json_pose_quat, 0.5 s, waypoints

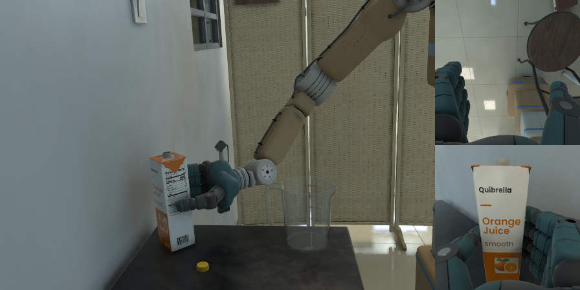R 328 -847 116, 70 -72 -1, -72 -70 0, 62, tips 0 -53 180, 43 34 183, 14 34 183, -14 34 183, -43 34 183. L 654 240 191, 0 0 -100, 0 -100 0, 156, tips 0 97 180, 43 -93 183, 14 -93 183, -14 -93 183, -43 -93 183. Camera 1236 -543 476, -95 -20 -24, -18 98 -7
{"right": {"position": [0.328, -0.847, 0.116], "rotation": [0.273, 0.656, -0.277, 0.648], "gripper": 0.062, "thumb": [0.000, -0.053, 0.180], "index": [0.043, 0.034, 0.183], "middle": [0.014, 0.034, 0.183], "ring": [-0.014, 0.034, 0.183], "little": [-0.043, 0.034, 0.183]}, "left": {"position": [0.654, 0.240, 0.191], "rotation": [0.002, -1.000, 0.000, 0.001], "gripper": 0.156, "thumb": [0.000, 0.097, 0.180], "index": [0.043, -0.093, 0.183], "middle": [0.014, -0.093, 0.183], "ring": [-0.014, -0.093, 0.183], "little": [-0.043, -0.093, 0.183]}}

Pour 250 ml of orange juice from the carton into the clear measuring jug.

{"right": {"position": [0.330, -0.846, 0.158], "rotation": [0.272, 0.653, -0.274, 0.651], "gripper": 0.047, "thumb": [0.000, -0.036, 0.178], "index": [0.043, 0.027, 0.182], "middle": [0.014, 0.027, 0.182], "ring": [-0.014, 0.027, 0.182], "little": [-0.043, 0.027, 0.182]}, "left": {"position": [0.653, 0.242, 0.192]}}
